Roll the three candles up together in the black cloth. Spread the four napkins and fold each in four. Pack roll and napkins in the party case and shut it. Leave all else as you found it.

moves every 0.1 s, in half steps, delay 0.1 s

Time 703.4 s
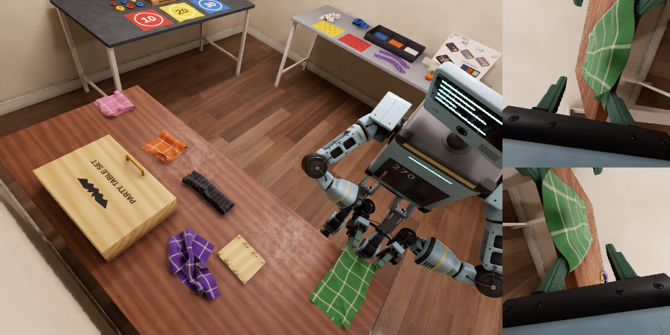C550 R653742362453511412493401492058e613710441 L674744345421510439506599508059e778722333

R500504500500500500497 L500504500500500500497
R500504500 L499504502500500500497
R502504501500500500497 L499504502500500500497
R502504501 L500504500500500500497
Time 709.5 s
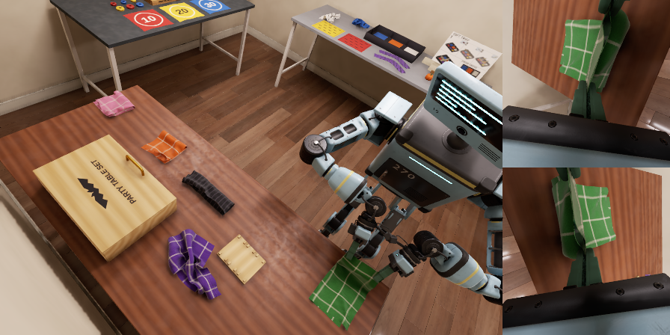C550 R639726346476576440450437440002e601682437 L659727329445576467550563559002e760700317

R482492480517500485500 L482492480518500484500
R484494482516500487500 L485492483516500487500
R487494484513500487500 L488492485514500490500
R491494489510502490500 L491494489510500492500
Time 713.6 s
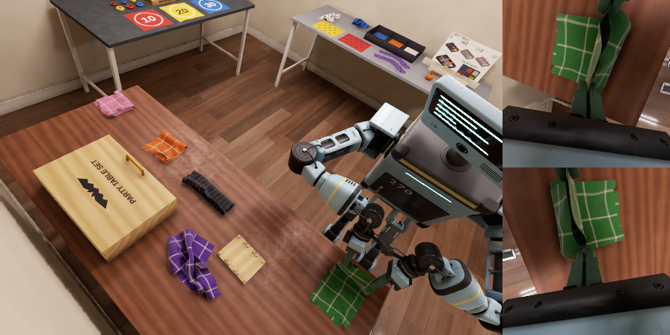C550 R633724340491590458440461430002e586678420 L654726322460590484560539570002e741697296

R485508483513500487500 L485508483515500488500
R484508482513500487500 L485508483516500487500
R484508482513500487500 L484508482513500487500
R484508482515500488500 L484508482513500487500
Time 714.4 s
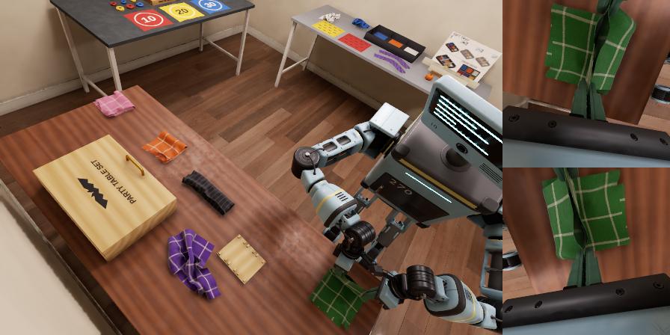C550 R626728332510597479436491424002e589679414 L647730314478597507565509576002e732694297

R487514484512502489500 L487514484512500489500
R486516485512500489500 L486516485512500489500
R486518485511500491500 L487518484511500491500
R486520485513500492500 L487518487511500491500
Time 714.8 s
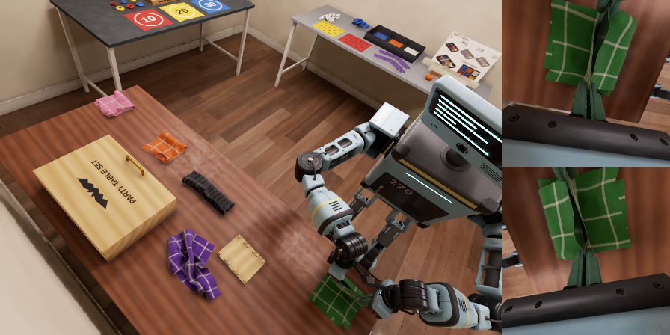C550 R623731329517598487435502424002e591680410 L644733311485598515565498576002e728694298

R487518487513500492500 L488518485511498491500
R486518485511500491500 L487518487511500491500
R486518485511500491500 L487518487511500491500
R487518487511500491500 L487518487512500489500
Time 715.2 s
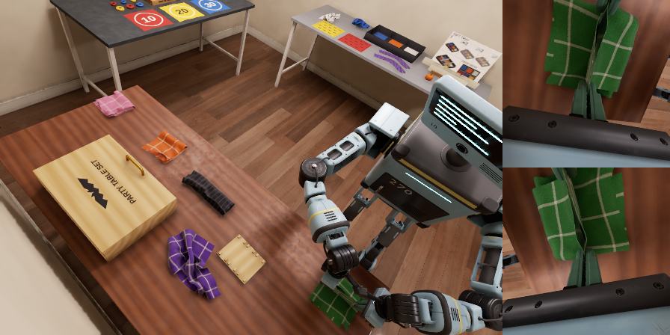C550 R620736325525597498436515424002e596682403 L641737308493597525564485575002e721693301

R489520488511502491500 L488520485512500489500
R488522489512502489500 L489522488512500489500
R490522490512500489500 L491522489511500491500
R492520490510500492500 L494520491510500492500
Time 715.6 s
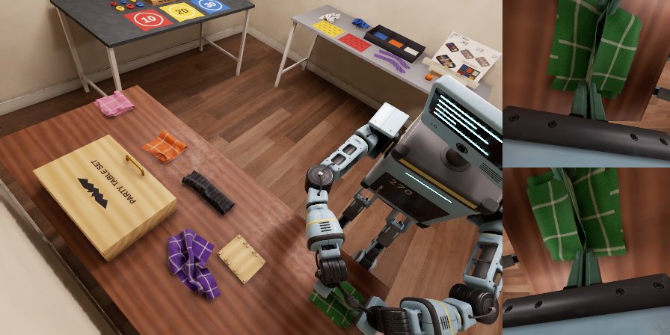C550 R618741323533594506438527427002e602683397 L639742305501594534562473573002e713691305

R495516494509500494500 L495518494508500491500
R495512497508500496500 L496514495506500495500
R497508498505500496500 L497508498503500495500
hold
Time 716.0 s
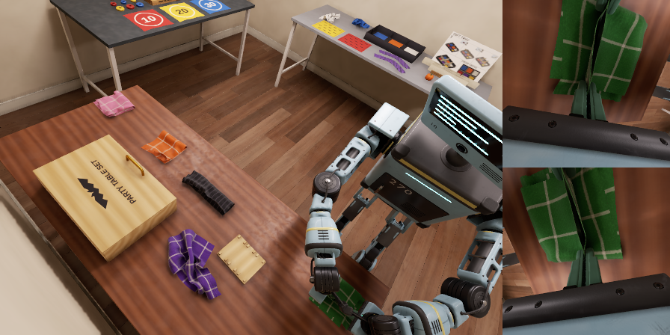C550 R617743322537592511439533428002e607683392 L638745304505592539561467572002e708690308

L500500500
hold
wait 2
R498500499
R497500498501500498500 L499500497
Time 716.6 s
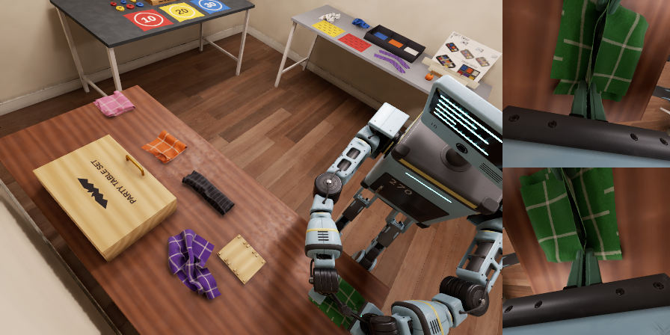C550 R617744322537592512439534428002e608683391 L638745304506592539561466572002e707690309

R497500498 L496502495503500499500
R495502497503498499500 L495502494
R493502496 L495500494
R495500494 L495500494501500498500
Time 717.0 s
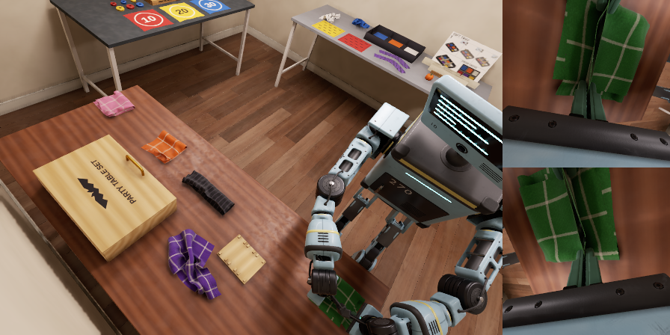C550 R616744321538591513440536428002e611683389 L637745303506591540561465571002e705688311

R495500497502500501500
R497500498 L497500498
hold
R498500499
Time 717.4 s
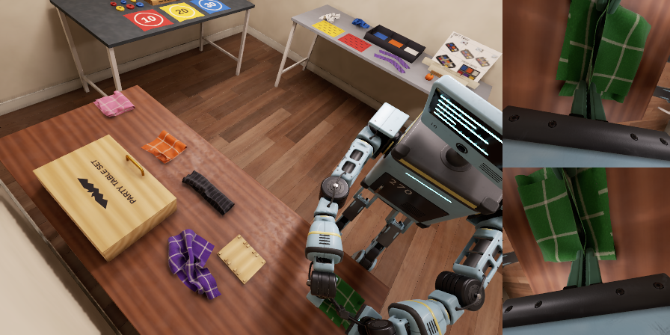C550 R616744320538591514440536429002e612682387 L636745303507591541560464571002e702687312

hold
hold
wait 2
R500500500501500498500
R500500500501500498522 L500500500500498500522
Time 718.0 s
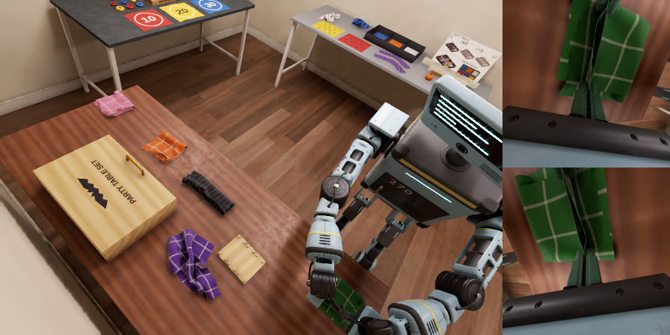C550 R616744320538591514440536429002e613682386 L636745303507591540561464571002e702687312

R500500500500500500500
L500500500500500500500
L500500500
R498500499
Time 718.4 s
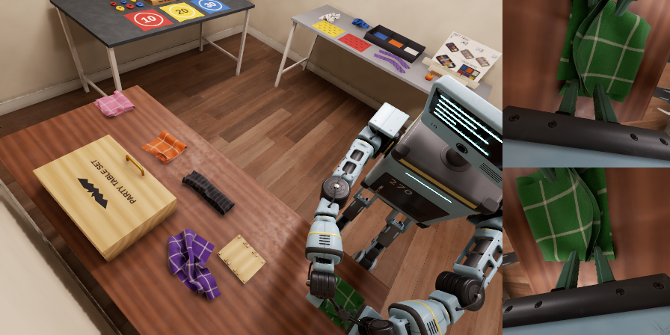C550 R615744320538591514440536429024e613682386 L636745302506591540560464571024e703687312

L498500499
R499498497 L497500498
R498500496 L496500495
R495500497 L496500495
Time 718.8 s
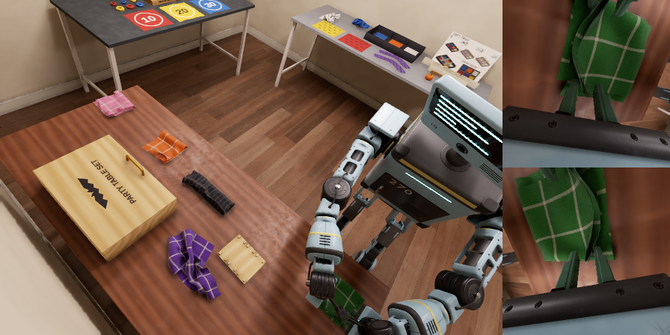C550 R615744320539591514440536429024e614682386 L636745302506591541560464571024e702686313

R495500497 L498500496
R496498495 L498500496
R496498495 L496500495
R496500495
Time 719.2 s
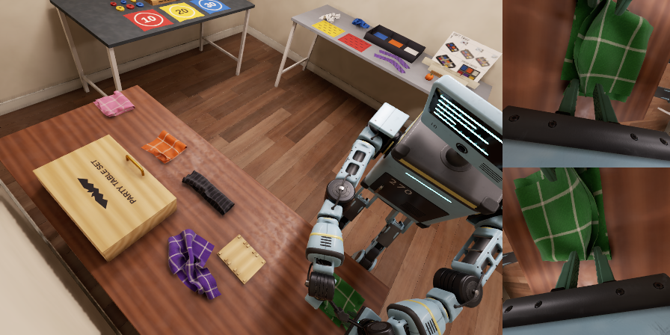C550 R614744319539591514440536429024e616681384 L635745301506591541560464571024e700685314

L497500498
R498500499498500499500
hold
hold
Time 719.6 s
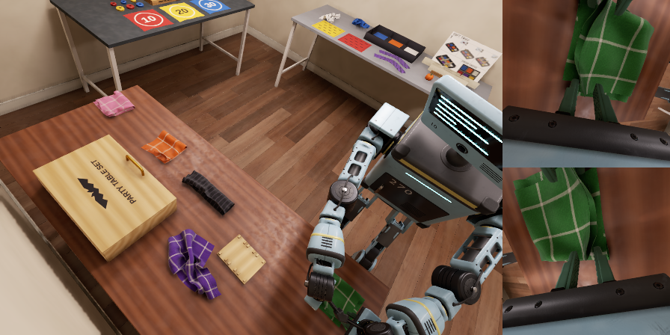C550 R614744318539591513440536429024e618680382 L635745301506591541560464571024e698683315

hold
R499500497 L499500497
R496500495499502502500 L495500494497500501500
R492498490497502505500 L490498490496500502500
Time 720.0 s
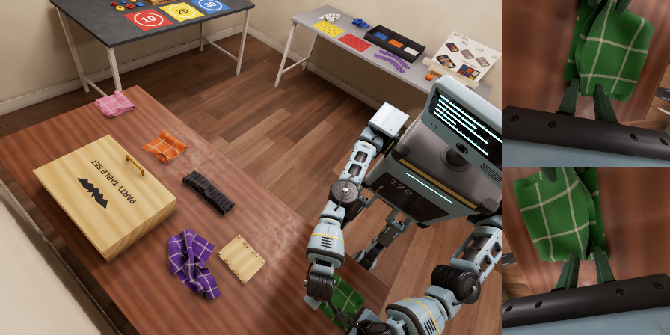C550 R614744318539591513440536429024e619680382 L634745300506591540560465572024e697682316

R487496487496500507500 L489498488495500504500
R487494484494500505500 L487494484494500505500
R486492481493500507500 L485492483491500506500
R485488483492500509500 L484488484490500508500
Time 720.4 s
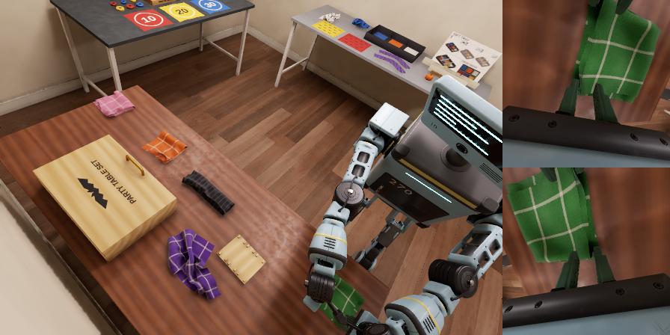C550 R611743315536593509438531428024e622678380 L632744297503593537561469573024e694680319

R488484485492500509500 L487484487490500508500
R491482492490500508500 L492480490490500508500
R498480496490500508500 L496478495492500509500
R500480500491500506500e453492533 L500478500493500507500
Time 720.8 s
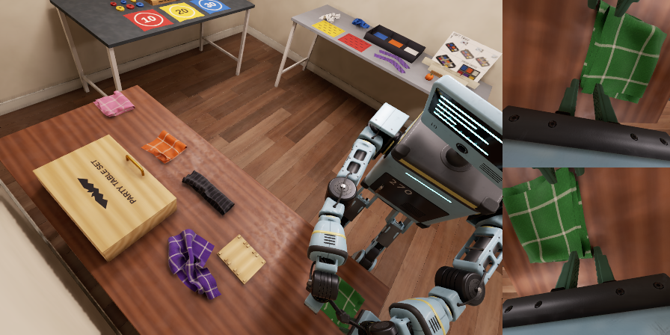C550 R609739312528596502436520426024e612678386 L630740295497596528563480575024e701682312

R504478501494500505500 L502476504494500505500
R504476505494500505500 L504476505494500505500
R505478506494500505500 L507478504494500505500
R505476506495500504500 L507478507495500504500e527498477
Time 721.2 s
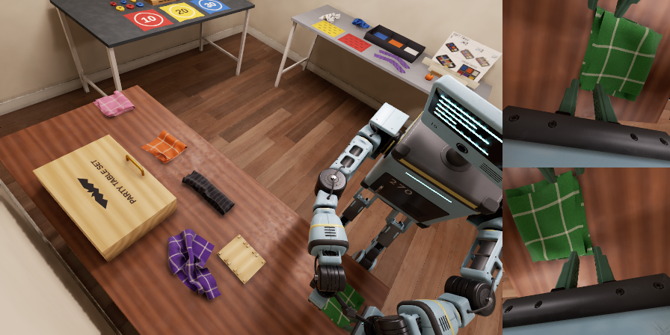C550 R610734313524597498435514425024e607676390 L630736295494597524564486576024e706683308

R507476507495500504500 L506476509495500504500
R507478507495500504500 L505476506495500504500
R507478507495500504500 L505478506497500505500
R505480506495500504500 L505480506497500505500
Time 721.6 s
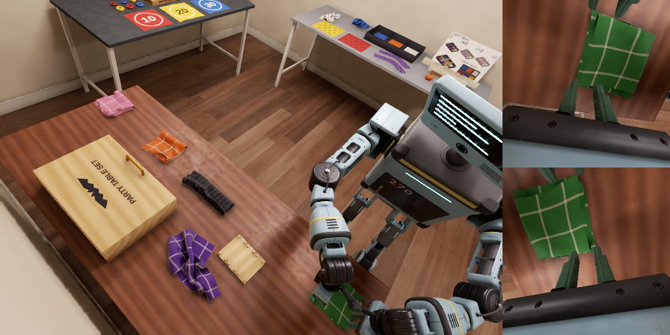C550 R611729314521598493435508425024e600674396 L631730297490598520564491576024e712683303

R504484505496500502500 L505484506495500504500
R503488502496498502500 L504488505
R502492501 L503494502
L500496500
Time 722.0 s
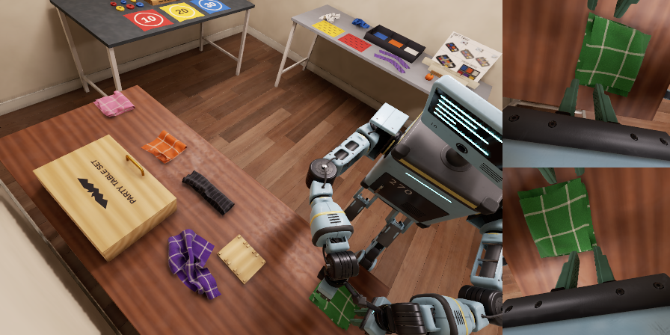C550 R612726315519598491435505424024e599673398 L632727298488598517564494577024e714683302

R502500501
L499500502499502502500
hold
L500500500500500500500
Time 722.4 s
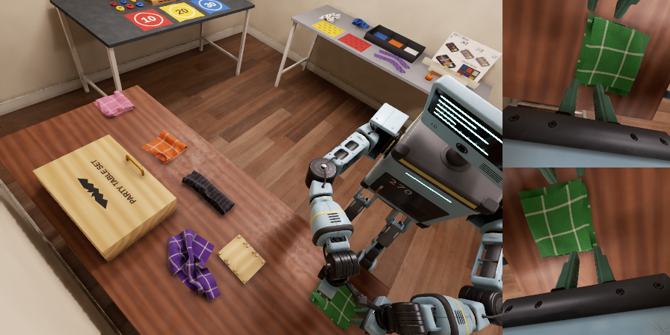C550 R612726315519598491435505424024e598673398 L632727298488598517565495576024e714683301

hold
L500500500
R500500500500502500516 L500500500500500500516
R501498503 L500500500500504500500
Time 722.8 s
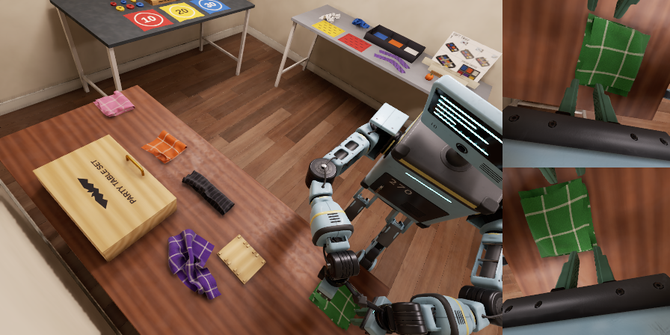C550 R612726315519598491435505424024e598673398 L632727298488598517564495576024e714683301

R499498504502504501500 L498498499498508499500
R501496506502506501500 L497496498497514501500
R503494509502510504500 L496494495496520499500
R503492514504514505500 L497492493494524498500
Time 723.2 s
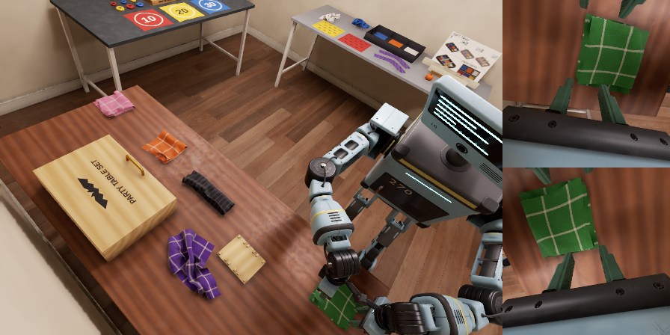C550 R612725317517598491431505427040e597673399 L632726297490598516572496569040e713682302

R504490515504514505500 L495488494493528500500
R506490516505516503500 L493490496493530500500
R506490516505516503500 L493490496493532500500
R503490517504516505500 L495490494493532500500
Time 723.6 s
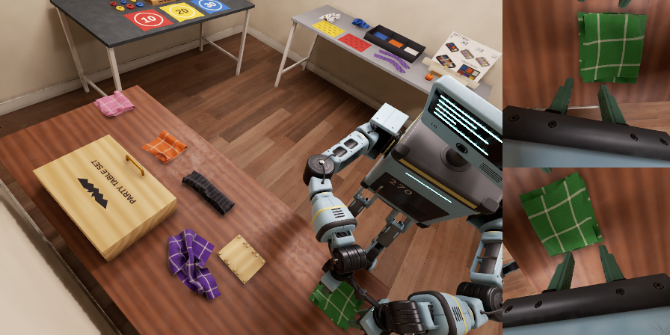C550 R613723320513599493423505436040e595671401 L631724296493599513585499552040e709679303

R503490517504516505500 L495490494493532500500
R506490516504516505500 L495490494493530500500
R506490516505514503500 L493488493493530500500
R504490515505514503500e494486508 L493490493494530498500
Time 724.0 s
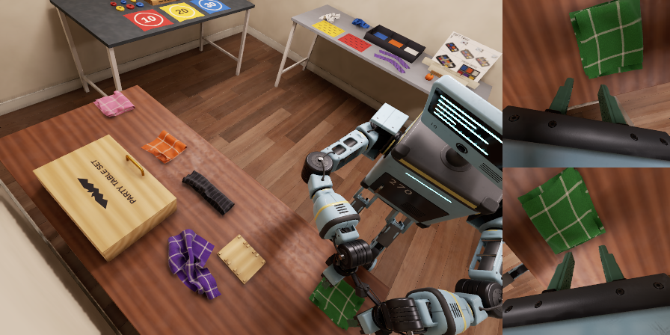C550 R614720324508600494416504446040e594670403 L629722295496599510595501531040e706676305

R504490515504516505500 L493490493494532498500
R506488516504516505500 L495488494493530500500
R505490518505516503500 L495490494493530500500
R506490516505516503500 L493490493493530500500
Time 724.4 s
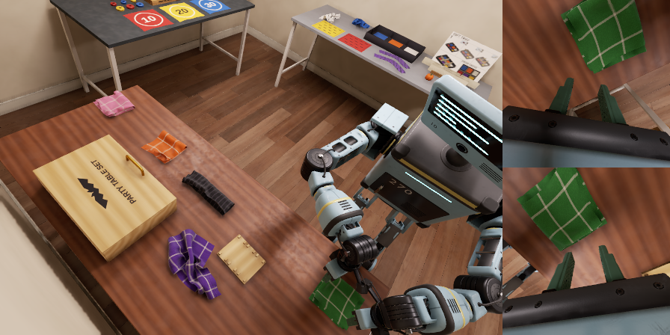C550 R615718327504600496411502455040e593668404 L628720294499600506599501511040e704673306

R504490515504516505500 L493490493493530500500
R503490514504514505500 L495490494493528500500
R504492512503510502500 L495492497496522499500
R503494509503508502500 L495494497497516501500
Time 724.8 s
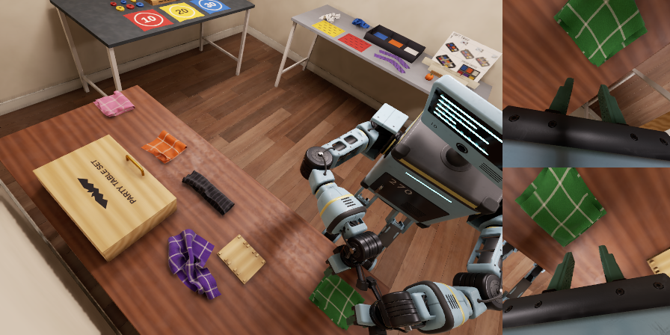C550 R616716330501600499406500466040e592666405 L627717292500600501599500487040e702670308

L497498498497510501500
hold
R502500501
L500498500500500500500
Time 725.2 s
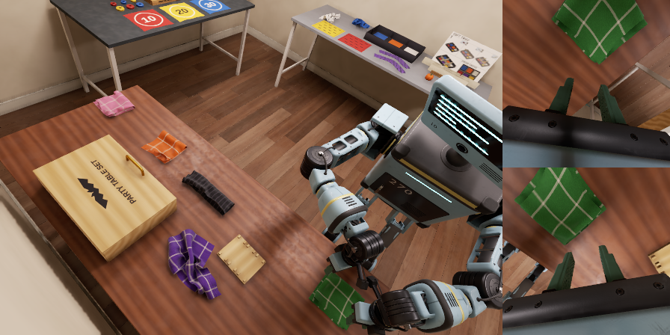C550 R616716331500600500405500468040e592666405 L626717292500600500598500483040e701670308

R500500500500502500500
hold
R500500500500500500500
hold
B501498500
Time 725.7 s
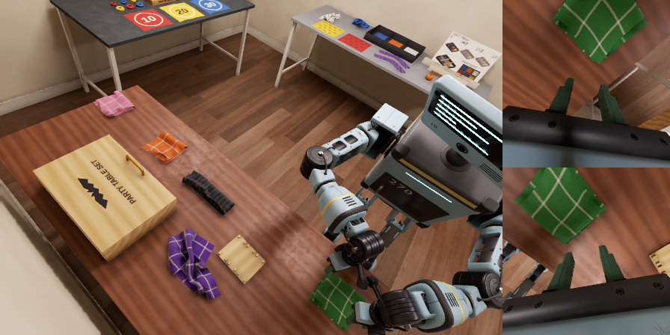C550 R616716331500600500405500468040e592666405 L626717292500600500598500483040e701670308

B502495500
B504492500
B506489500
B508485500
